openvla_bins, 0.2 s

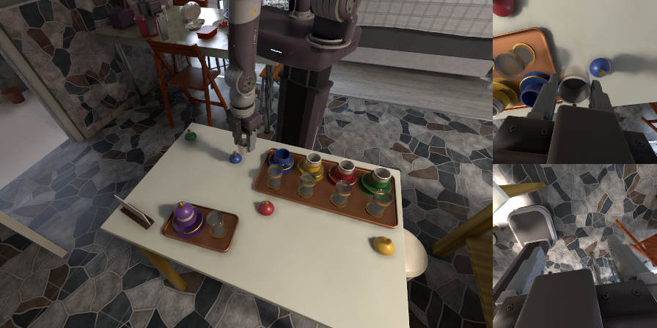R -370 -550 964, 4 67 74, -69 -52 50, 94. L -6 -66 736, 4 67 75, -75 -48 46, 46. Base. Camera 1433, -4 -67 -74

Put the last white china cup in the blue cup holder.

128 128 128 128 128 128 255 162 123 128 128 121 120 104 128 128 128
